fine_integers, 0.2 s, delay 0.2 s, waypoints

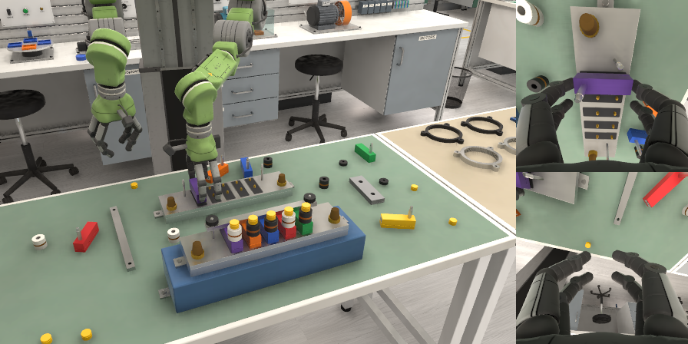R 418 -180 168, -19 -11 -98, 47 -88 1, 30, tips 18 -23 146, 18 23 147, -18 23 146, -18 -23 146. L 475 25 61, 0 1 -100, -98 -19 0, 75, tips 18 46 146, 18 -45 146, -18 -55 147, -18 54 147. Base. Camera 1433 -18 680, -84 16 -52, 19 98 0
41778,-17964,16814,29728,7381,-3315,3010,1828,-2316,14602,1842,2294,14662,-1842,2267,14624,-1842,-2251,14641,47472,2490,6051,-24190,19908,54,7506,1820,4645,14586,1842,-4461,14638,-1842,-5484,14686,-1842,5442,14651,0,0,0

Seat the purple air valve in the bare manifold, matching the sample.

41773,-17973,16814,29790,7183,-3303,3160,1834,-2248,14633,1842,2304,14657,-1842,2298,14633,-1842,-2281,14649,47495,2483,5181,-24151,20072,-33,6137,1892,3702,14537,1842,-3114,14542,-1842,-5579,14608,-1842,5409,14613,-32,-50,-2
